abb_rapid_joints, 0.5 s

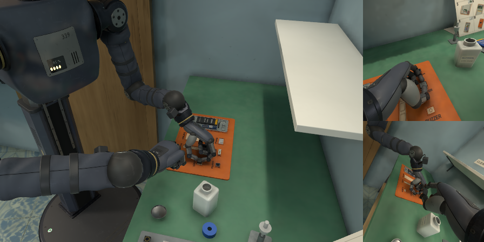R joints 77 33 -93 87 -49 40 108, 518 14 118, 5 35 -94, -12 93 34, 0, tips 33 78 95, 29 109 122, 6 40 64, -10 38 59, -22 38 54. L joints 0 13 -12 116 2 -67 53, 516 169 13, 25 -40 -88, -89 -45 -5, 4, tips 18 -32 107, 18 -59 108, 7 -43 69, -10 -41 61, -22 -40 55. Torso joints 714. Camera 848 -370 670, -48 63 -61, 79 62 1
T_ROB_R: MoveAbsJ [77.0,33.2,-93.4,87.5,-49.4,40.4,108.5], vmax, fine, tool0;
T_ROB_R: g_MoveTo 0.0;
T_ROB_R: Set_thumb [33.2,77.7,94.8];
T_ROB_R: Set_index [29.1,109.4,121.7];
T_ROB_R: Set_middle [5.6,40.3,64.1];
T_ROB_R: Set_ring [-9.6,38.1,59.1];
T_ROB_R: Set_little [-22.1,37.9,54.3];
T_ROB_L: MoveAbsJ [-0.5,12.8,-11.6,116.3,2.5,-66.5,52.9], vmax, fine, tool0;
T_ROB_L: g_MoveTo 4.0;
T_ROB_L: Set_thumb [17.7,-32.0,106.7];
T_ROB_L: Set_index [18.2,-58.7,108.3];
T_ROB_L: Set_middle [6.7,-43.4,68.7];
T_ROB_L: Set_ring [-9.9,-40.8,61.3];
T_ROB_L: Set_little [-21.7,-40.4,55.3];
Set_torso [714.5];

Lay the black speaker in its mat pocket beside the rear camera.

T_ROB_R: Set_thumb [33.1,77.9,94.6];
T_ROB_R: Set_index [29.1,109.6,121.6];
T_ROB_R: Set_middle [5.6,40.4,64.2];
T_ROB_R: Set_ring [-9.6,38.2,59.0];
T_ROB_R: Set_little [-22.0,38.0,54.2];
T_ROB_L: MoveAbsJ [-1.1,12.8,-11.4,115.1,2.5,-64.3,52.9], vmax, fine, tool0;
T_ROB_L: g_MoveTo 2.1;
T_ROB_L: Set_thumb [17.4,-33.8,106.0];
T_ROB_L: Set_index [18.2,-57.7,108.3];
T_ROB_L: Set_middle [6.6,-43.4,69.2];
T_ROB_L: Set_ring [-10.1,-40.1,61.6];
T_ROB_L: Set_little [-21.4,-40.4,55.3];
